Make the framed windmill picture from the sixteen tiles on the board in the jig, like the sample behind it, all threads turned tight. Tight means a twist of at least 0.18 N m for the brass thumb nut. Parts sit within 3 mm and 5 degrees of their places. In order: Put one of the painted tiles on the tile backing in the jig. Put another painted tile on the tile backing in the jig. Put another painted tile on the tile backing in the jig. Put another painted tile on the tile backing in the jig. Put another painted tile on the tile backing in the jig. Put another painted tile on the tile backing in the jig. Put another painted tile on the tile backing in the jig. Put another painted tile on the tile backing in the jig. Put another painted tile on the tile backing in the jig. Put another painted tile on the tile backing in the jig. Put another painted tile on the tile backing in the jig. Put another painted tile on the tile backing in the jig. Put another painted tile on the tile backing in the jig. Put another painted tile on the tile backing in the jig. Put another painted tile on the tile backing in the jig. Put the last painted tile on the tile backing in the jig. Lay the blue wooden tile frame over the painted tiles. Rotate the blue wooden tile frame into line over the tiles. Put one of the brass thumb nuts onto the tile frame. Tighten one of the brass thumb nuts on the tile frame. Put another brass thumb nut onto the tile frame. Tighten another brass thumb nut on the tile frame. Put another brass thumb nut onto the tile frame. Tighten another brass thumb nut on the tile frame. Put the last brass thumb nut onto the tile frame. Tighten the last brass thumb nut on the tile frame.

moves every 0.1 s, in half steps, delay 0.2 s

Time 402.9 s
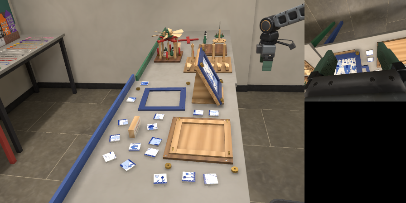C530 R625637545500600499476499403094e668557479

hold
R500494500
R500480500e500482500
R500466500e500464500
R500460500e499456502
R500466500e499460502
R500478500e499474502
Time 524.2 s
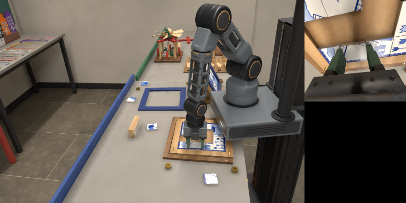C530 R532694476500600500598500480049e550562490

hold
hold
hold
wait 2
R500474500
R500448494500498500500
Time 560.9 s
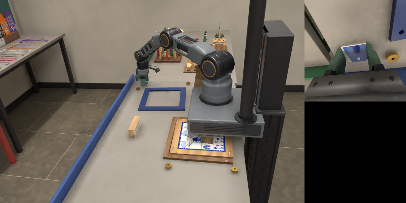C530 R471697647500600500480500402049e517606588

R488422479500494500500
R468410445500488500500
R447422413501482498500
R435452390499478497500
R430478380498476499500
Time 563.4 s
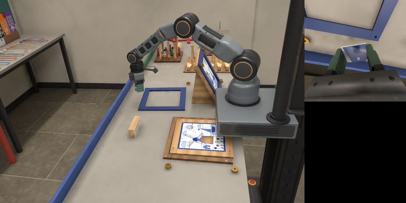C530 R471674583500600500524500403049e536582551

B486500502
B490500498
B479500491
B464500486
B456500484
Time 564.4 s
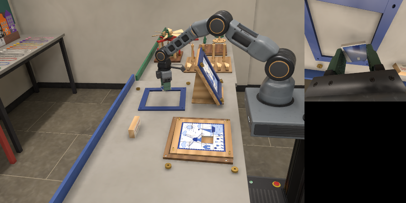C530 R507674583500600500521500402049e570582548

hold
hold
hold
hold
R505502472500504500500
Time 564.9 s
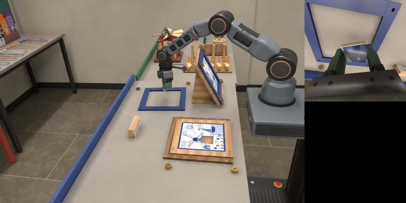C530 R507674583500600500520500402049e571582548

R509506440500508500500
R516506406500510500500
R526508384500512500500
R534506374500512500500
R540506374498512499500
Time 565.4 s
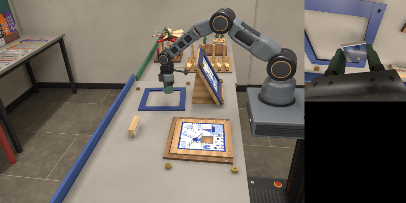C530 R509676571500600500515500401049e572577542

R546504376498512499500
R549502379498514499500
R553500379498514499500
R554500381500514500500
R557500380500514500500
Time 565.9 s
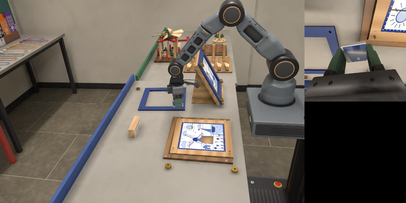C530 R520677538500600500503500400049e577566526

R557500380498514499500
R557502380498514499500
R554504381497514501500
R551512392498514499500
R543520409498512499500
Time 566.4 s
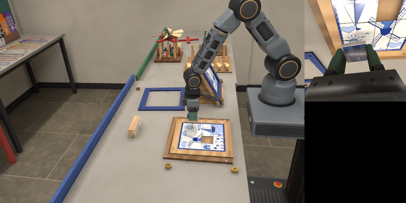C530 R536677506500600501490501400049e584559511

R530526434498510499500
R518524460498508499500
R508514482
R502504494500502500500
hold
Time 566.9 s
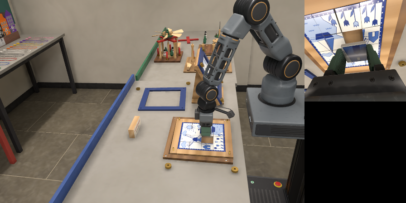C530 R546682485500600500480500402049e586560500

hold
R503508503504500493500
R506516506509500486500
R508524507509498484500
R508526507509498486500
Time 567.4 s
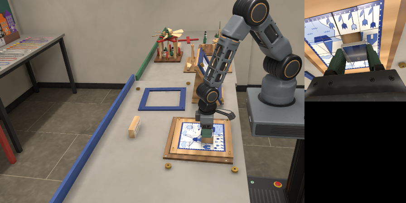C530 R546684484502600502479502402049e585561499

R504524506
R501518503503500497500
R502516501
R500514500
R494508498
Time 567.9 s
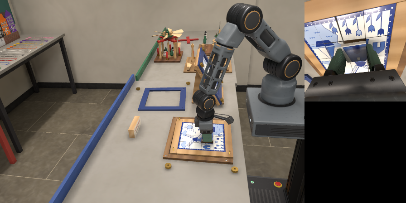C530 R548690486512599508481510402049e579566496

R491504497497500501500
R494504498496500507500
R496506499491500514500
R500506500489500515500
R502508501489500515500
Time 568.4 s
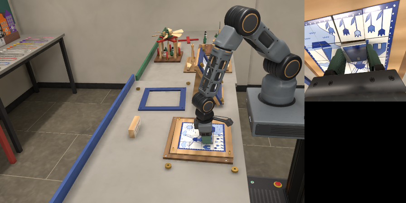C530 R547692486510599507481509402049e578567496

hold
R502500501499500504500
hold
hold
R499500502500500500513
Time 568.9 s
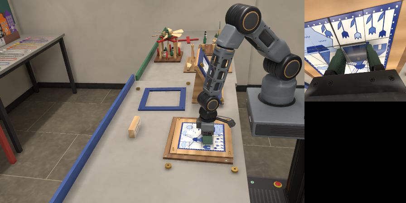C530 R547694486500600500480500402049e579566497

hold
R500500500
hold
hold
hold
R500474500500500500493
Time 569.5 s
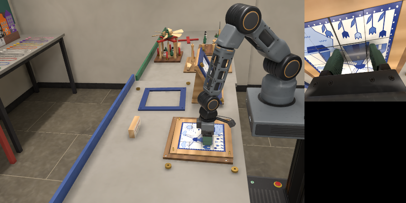C530 R547694486500600500480500402062e579566497

R494446506
R478428533
R460430565501498498500
R445452589
R436476603500498500500
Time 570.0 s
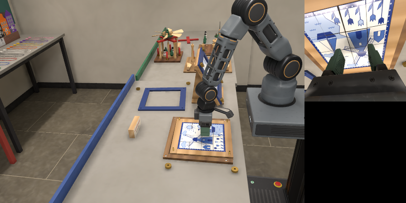C530 R544682490500600500481500402055e585560501

R432492608
R430498609502498501500
R430502609502496501500
R430504609
R432502610502498501500
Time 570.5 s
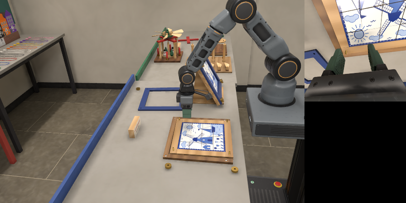C530 R527677518500600500483500402055e581561515

R432502610502498501500
R432506608502498501500
R431510606502498501500
R439516596502498501500
R449522582500498500500
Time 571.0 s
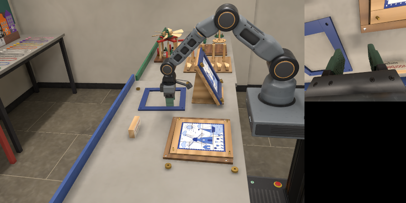C530 R508677547500600500485500401055e572572529

R463526559500498500500
R475524536502498501500
R489516515
hold
hold
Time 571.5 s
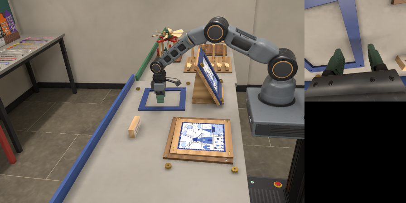C530 R498682564501600500487500401055e564586539

hold
R499518497
R499536497
R499554497
R498560499
R500552500
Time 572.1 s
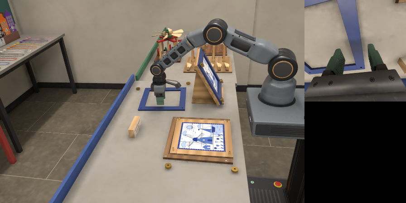C530 R497687564500600500487500401055e563589540

R500534500
R500516500
hold
hold
hold
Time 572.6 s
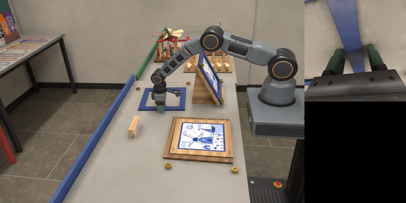C530 R497698564500600500487500401055e560596541

R502500501500500500460
R502500501500500500460
R500500500500500500460
hold
R501500498500500500460
R500500500500500500460
R500500500500500500467
